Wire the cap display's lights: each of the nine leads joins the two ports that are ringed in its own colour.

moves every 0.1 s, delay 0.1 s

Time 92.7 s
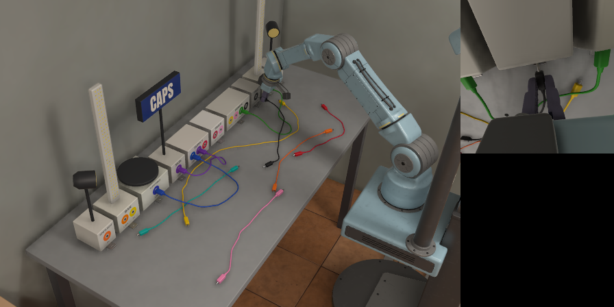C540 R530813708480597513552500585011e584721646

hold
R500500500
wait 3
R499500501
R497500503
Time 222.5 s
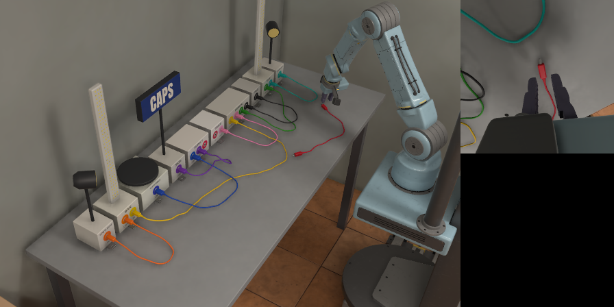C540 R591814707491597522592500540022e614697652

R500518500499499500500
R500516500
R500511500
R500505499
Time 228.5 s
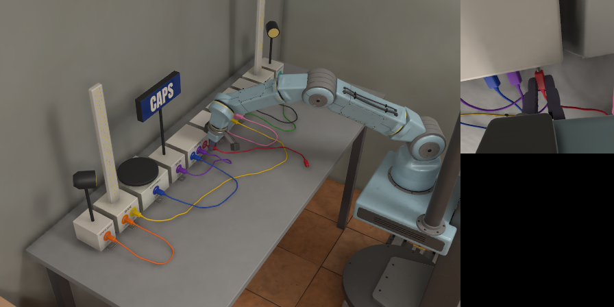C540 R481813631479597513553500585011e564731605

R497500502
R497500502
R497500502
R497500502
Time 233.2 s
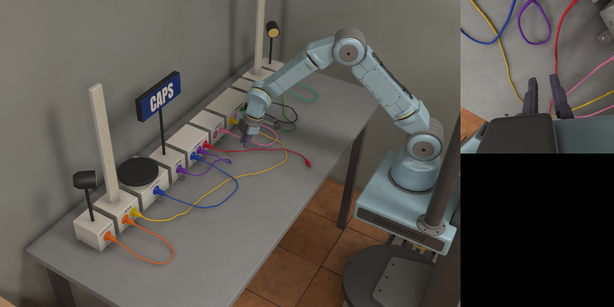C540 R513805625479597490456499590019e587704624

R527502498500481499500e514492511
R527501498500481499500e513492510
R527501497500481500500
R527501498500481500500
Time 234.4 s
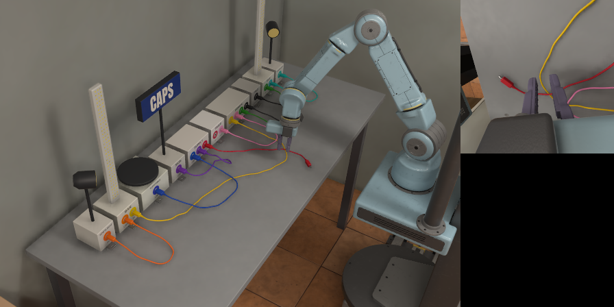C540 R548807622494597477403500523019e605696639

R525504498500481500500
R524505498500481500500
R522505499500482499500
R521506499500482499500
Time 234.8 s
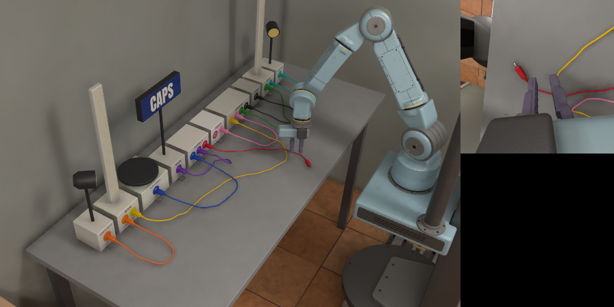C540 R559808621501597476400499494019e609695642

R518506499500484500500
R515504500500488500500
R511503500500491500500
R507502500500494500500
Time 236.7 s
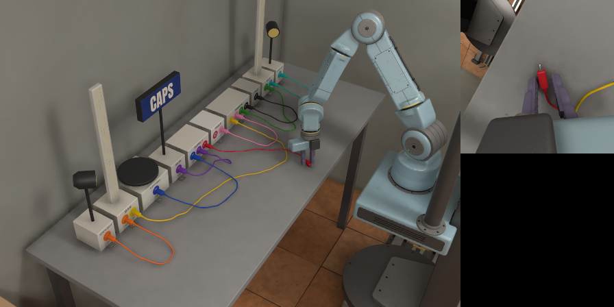C540 R570821622508597477406500467022e605700648

R500500500
hold
R500500500500500500478
hold
hold
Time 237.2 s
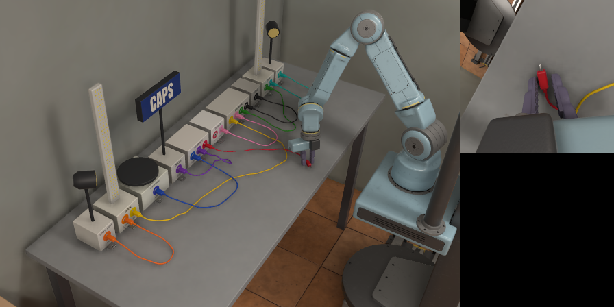C540 R570821622508597477406500467014e604700648

hold
hold
hold
hold
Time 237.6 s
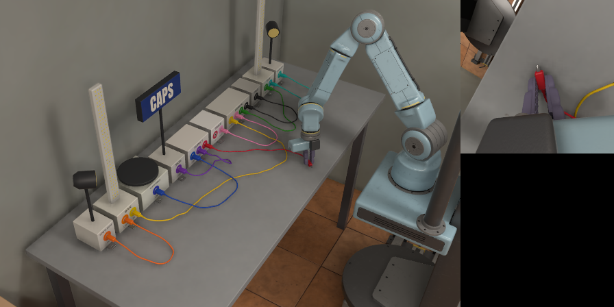C540 R570821622508597477406500467012e604700648

hold
R498491501500502500500
R495483501500505500500
R491484502500510500500
R488489503500514499500
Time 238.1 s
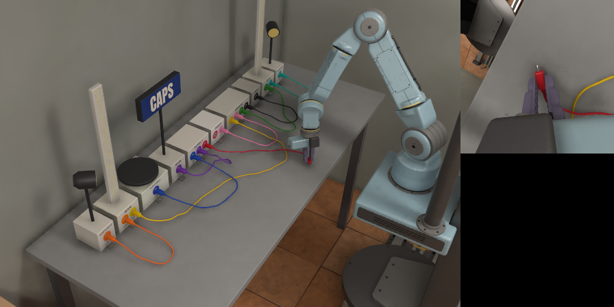C540 R569817623507597477404500471012e607698647

R486491504500517500500
R485491504500519500500
R485491504500519500500
R484491504500519500500
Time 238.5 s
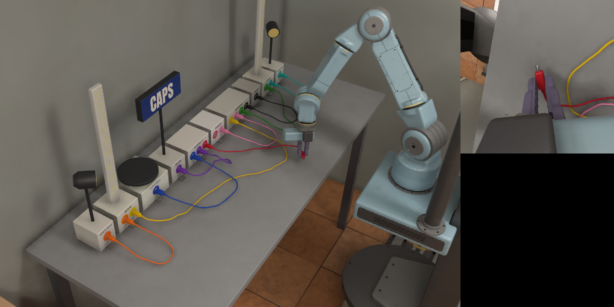C540 R562812624501597476400500499012e609696644

R485490504500519501500
R485490504500519501500
R485492504500519500500
R484493505500518500500e497497489
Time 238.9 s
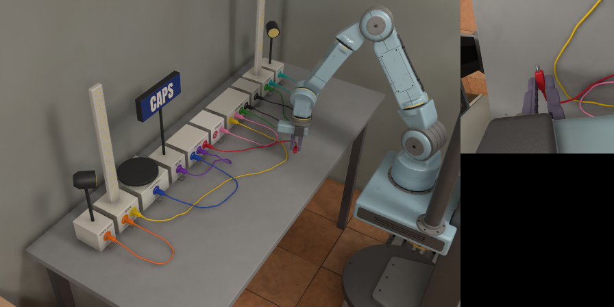C540 R556808626493597477404500528012e609694641

R483494505500518500500e495498488
R483496504500519500500
R481498505500519500500
R481499506500519500500
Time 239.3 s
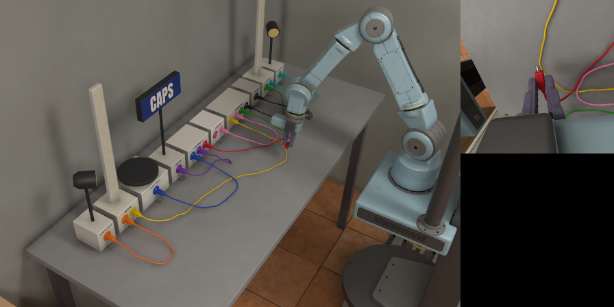C540 R549806628488597479414500550012e607694637

R481500506500519500500
R482500506500519500500
R481500506500519501500
R481500506500519501500
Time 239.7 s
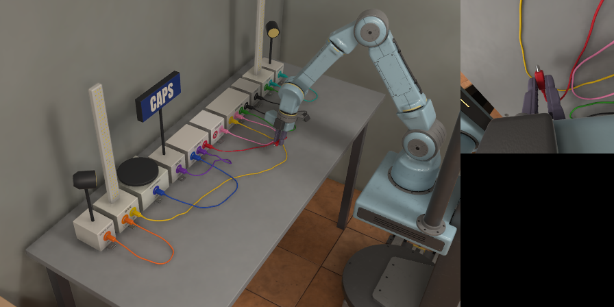C540 R541806630483597483432500573012e603695634

R481500506500519500500
R481500506500519500500
R481501505500519500500
R481500506500519500500
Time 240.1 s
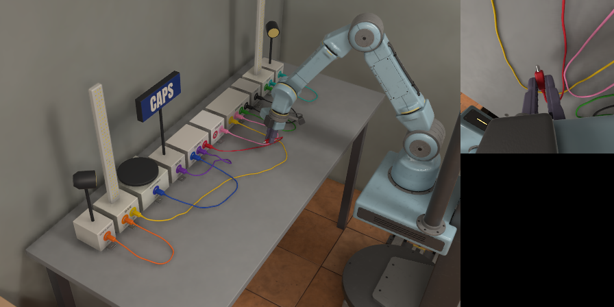C540 R532806633478597489456500590012e598696629

R482500506500518500500
R482501506500519500500
R482500506500519500500
R481500506500519500500
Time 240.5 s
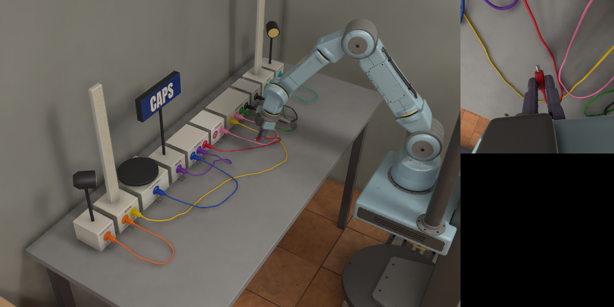C540 R524806636476597496483500599012e593699624

R481500506500519500500
R481500506500519500500
R482500506500518500500
R482501506500518500500
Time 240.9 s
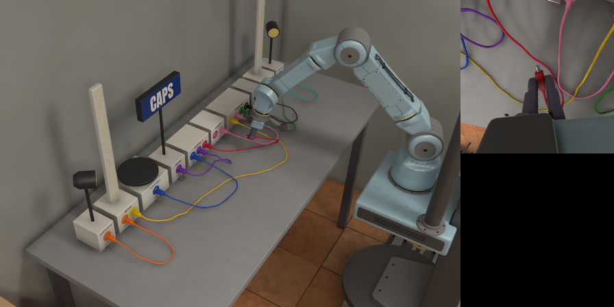C540 R516806639476597503512500599012e587703617

R482501506501519500500
R481501506501519500500
R476505505500517500500
R472509505500515500500
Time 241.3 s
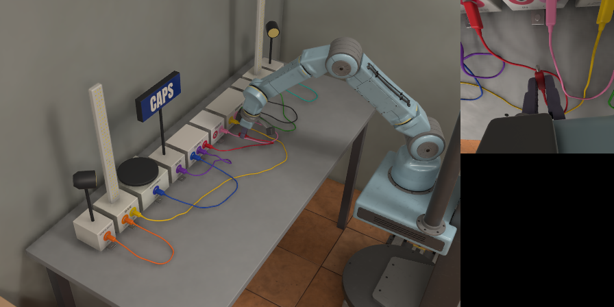C540 R508807641478597510540499592012e580709611

R470513504500509501500
R471515503500503501500
R477511505
R485505505
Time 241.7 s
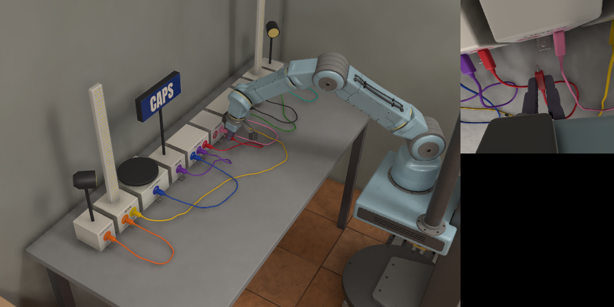C540 R496812643479597513553500585012e571720609

R493500503
hold
hold
R500500500
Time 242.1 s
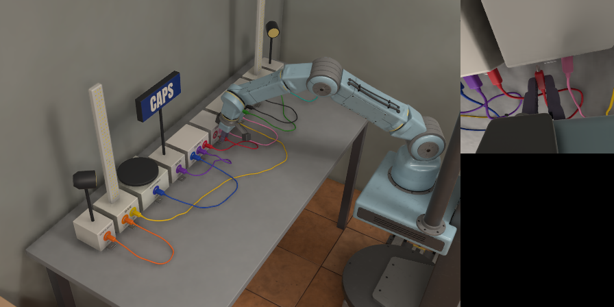C540 R491813644479597513552500585012e568724611

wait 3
R500500501
R499500502
R497500503
R497500502
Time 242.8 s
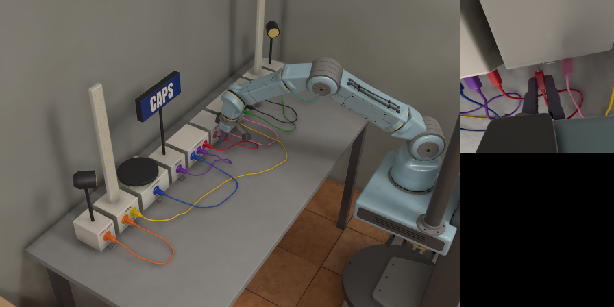C540 R491813645479597513552500585012e568724611

R497500502
R497500502
R497500503
R497500502
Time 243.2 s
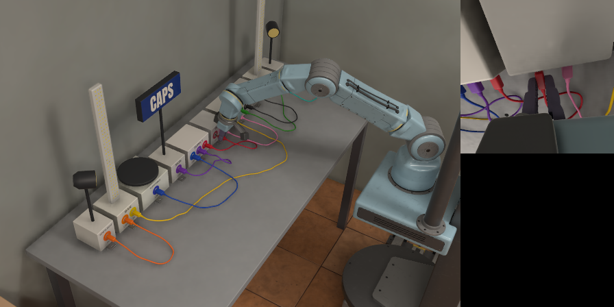C540 R490813646479597513552500585012e568726612

R496500502
R496500502
R496500503
R495500503
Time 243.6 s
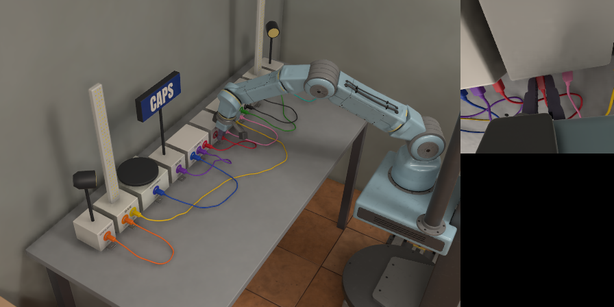C540 R489813646480597513553500585012e567727612

R494500504
R493501504
R493501504
R492501505
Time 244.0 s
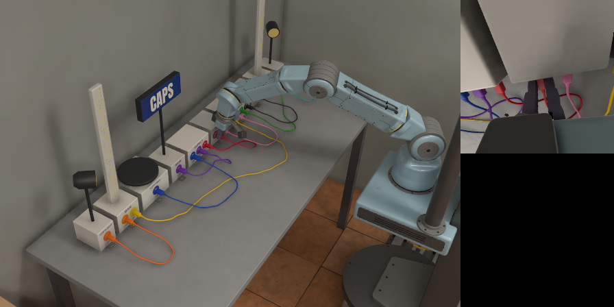C540 R488813647481597512553500585012e566729613

R491501506
R490501506
hold
hold
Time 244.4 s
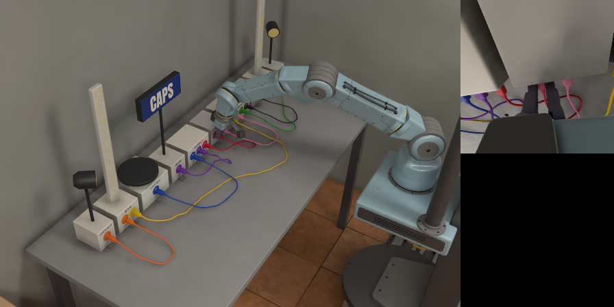C540 R487813648481597512553500585012e566730613

R492501505
hold
R491501506
hold
hold
R490501506501499502500
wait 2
R496501503501500501500
R500500500500500500500
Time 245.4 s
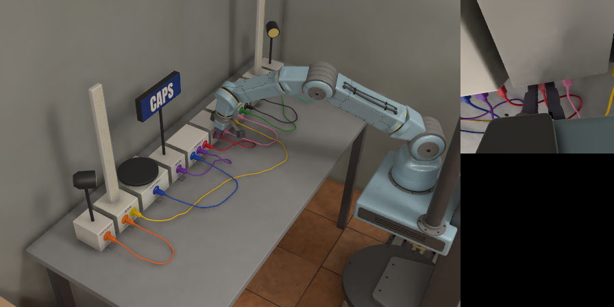C540 R487813648481597512553500585012e566730613

R501500500
hold
hold
R501500500500500500510
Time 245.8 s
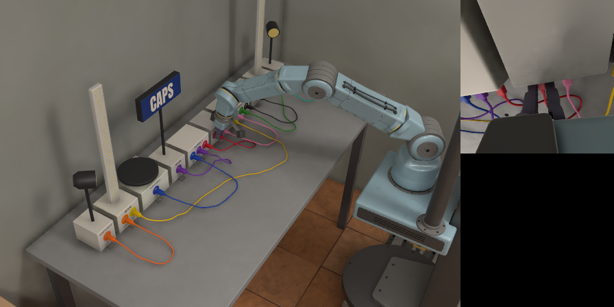C540 R487813648481597512553500585011e566729613

R501500500500500500507
hold
hold
hold
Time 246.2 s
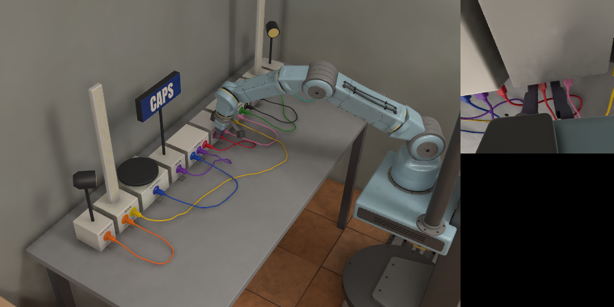C540 R487813647481597512553500585019e566729613

hold
R503493498
R506486495
R507484494
R506489495
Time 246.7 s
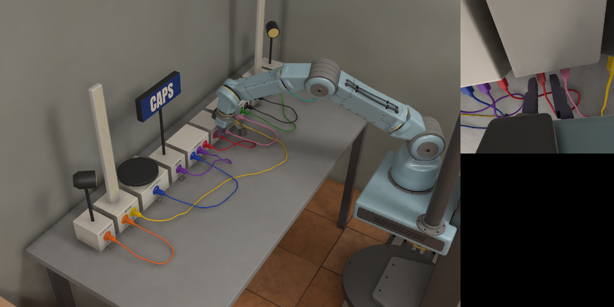C540 R489808646481597512553500585019e568725612

R504495497
hold
hold
hold
R505496497500500500540
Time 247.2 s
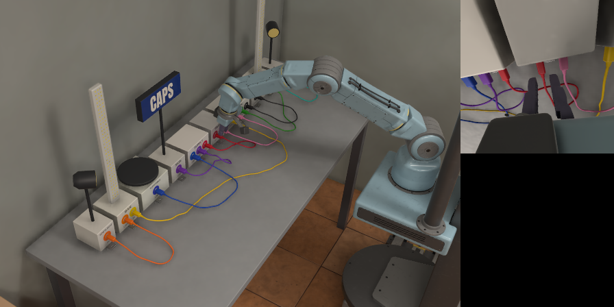C540 R490807645481597512553500585019e569723611

R511491494500500500540
R519485489500500500540e514479487
R524482486500500499539
R526479484
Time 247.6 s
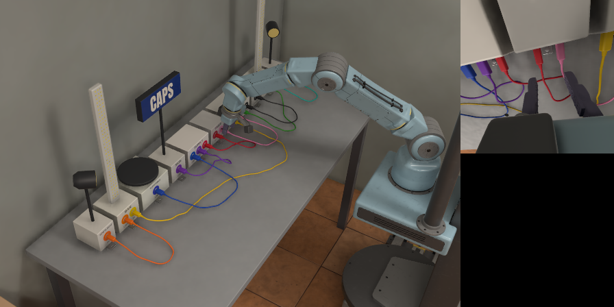C540 R496802642481597512553500585054e575715607

R526479485
R523482487
R518486489
R512491492500500500500
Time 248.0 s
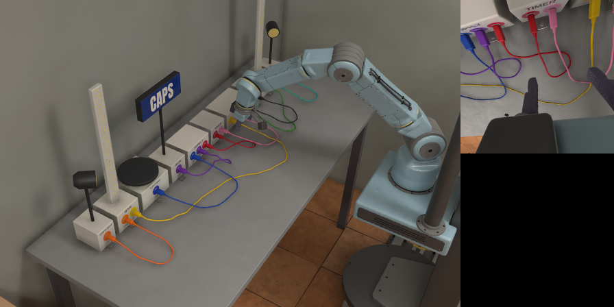C540 R506795636481597512553500585072e582706603

R508494495
R504497498
hold
hold
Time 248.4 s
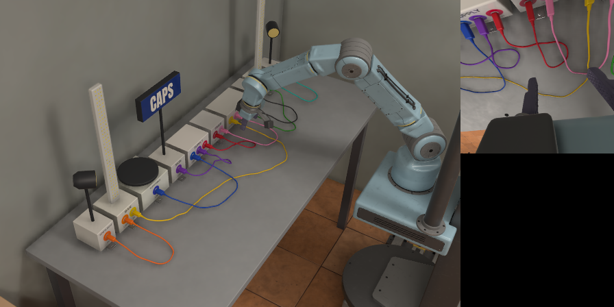C540 R510792634481597512553500585072e586703601

R500500500
hold
hold
hold
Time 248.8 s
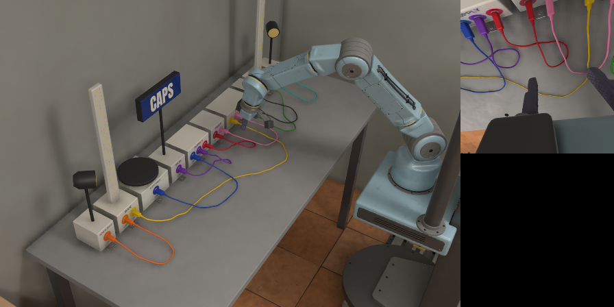C540 R510792634481597512553500585072e586703601

hold
hold
hold
hold
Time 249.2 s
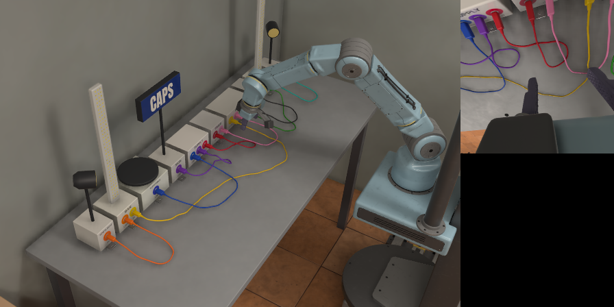C540 R510792634481597512553500585072e586703601

done
